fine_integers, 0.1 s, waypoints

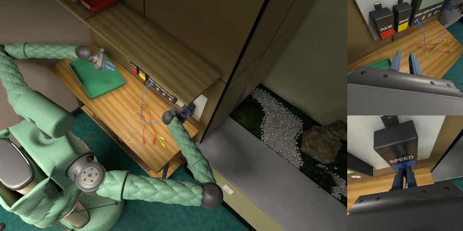R 764 -235 179, 77 -1 -64, -1 -100 0, 11. L 634 315 263, 54 -57 -61, -72 -69 1, 22. Base. Camera 21 -647 1501, 44 29 -85, 68 -73 10
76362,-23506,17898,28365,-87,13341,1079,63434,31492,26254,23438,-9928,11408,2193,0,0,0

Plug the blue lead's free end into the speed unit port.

77187,-23485,17902,28304,-51,13510,0,63470,31532,26210,23463,-9912,11454,2193,4,64,2
